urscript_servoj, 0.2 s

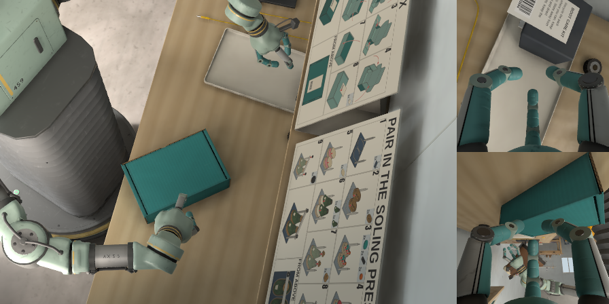R joints 83 23 -89 59 -82 91 13, 577 -48 130, -23 60 -77, -94 7 33, 30, tips 0 -23 147, 20 12 147, -20 12 147. L joints 102 69 -121 101 -138 58 12, 565 480 102, 53 16 -83, 81 -39 44, 38, tips 0 30 145, 23 -13 145, -22 -13 145. Torso joints 338. Base. Camera 842 -335 1593, -16 31 -94, 84 54 4
servoj([1.4529, 0.3984, -1.5606, 1.0317, -1.4320, 1.5869, 0.2273]) # right
rq_move(201) # right
set_thumb([0.000, -0.023, 0.147]) # right
set_index([0.020, 0.012, 0.147]) # right
set_middle([-0.020, 0.012, 0.147]) # right
servoj([1.7791, 1.2010, -2.1184, 1.7637, -2.4128, 1.0199, 0.2089]) # left
rq_move(186) # left
set_thumb([0.000, 0.030, 0.145]) # left
set_index([0.023, -0.013, 0.145]) # left
set_middle([-0.022, -0.013, 0.145]) # left
set_torso([0.338])
set_base([0.000, 0.000, 0.0000])

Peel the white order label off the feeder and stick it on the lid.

servoj([1.4534, 0.3809, -1.5606, 0.9926, -1.4278, 1.5981, 0.1913]) # right
rq_move(198) # right
set_thumb([0.000, -0.024, 0.147]) # right
set_index([0.021, 0.012, 0.147]) # right
set_middle([-0.021, 0.012, 0.147]) # right
servoj([1.6700, 1.2645, -2.1058, 1.6255, -2.5998, 0.6373, 0.1130]) # left
rq_move(185) # left
set_thumb([0.000, 0.029, 0.145]) # left
set_index([0.021, -0.012, 0.145]) # left
set_middle([-0.021, -0.012, 0.145]) # left
set_base([0.000, 0.000, 0.0004])
